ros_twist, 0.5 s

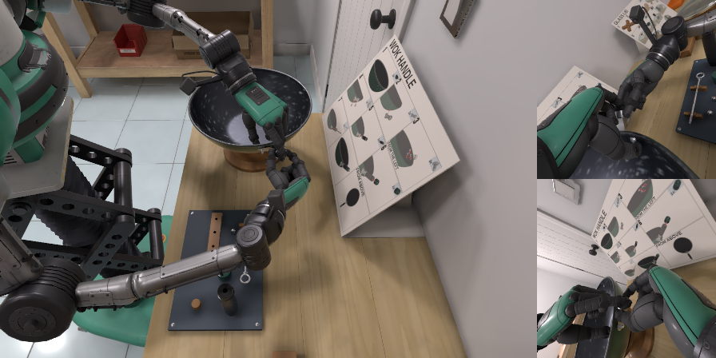R 495 -174 157, 4 100 5, 96 -2 -27, 11, tips 16 29 124, 15 64 125, 7 45 63, -10 43 56, -22 42 51. L 475 -151 155, 11 -20 -97, -47 85 -23, 39, tips 15 -9 124, 15 -83 126, 6 -44 71, -10 -40 63, -21 -39 57. Base. Camera 341 -604 646, 17 60 -78, 96 -29 -1

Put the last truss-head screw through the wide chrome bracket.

right_twist: {linear: {x: 0.000, y: 0.000, z: 0.000}, angular: {x: 0.00, y: 0.00, z: 0.00}}
right_gripper: {position: 0.000}
right_thumb: {thumb_x: 0.000, thumb_y: 0.000, thumb_z: 0.000}
right_index: {index_x: 0.000, index_y: 0.000, index_z: 0.000}
right_middle: {middle_x: 0.000, middle_y: 0.000, middle_z: 0.000}
right_ring: {ring_x: 0.000, ring_y: 0.000, ring_z: 0.000}
right_little: {little_x: 0.000, little_y: 0.000, little_z: 0.000}
left_twist: {linear: {x: 0.000, y: 0.000, z: 0.000}, angular: {x: 0.00, y: 0.00, z: 0.00}}
left_gripper: {position: 0.021}
left_thumb: {thumb_x: 0.000, thumb_y: -0.023, thumb_z: -0.003}
left_index: {index_x: 0.001, index_y: 0.021, index_z: -0.004}
left_middle: {middle_x: 0.000, middle_y: -0.002, middle_z: -0.010}
left_ring: {ring_x: 0.000, ring_y: -0.004, ring_z: -0.008}
left_little: {little_x: -0.001, little_y: -0.003, little_z: -0.006}
cmd_vel: {linear: {x: 0.000, y: 0.000}, angular: {z: 0.000}}
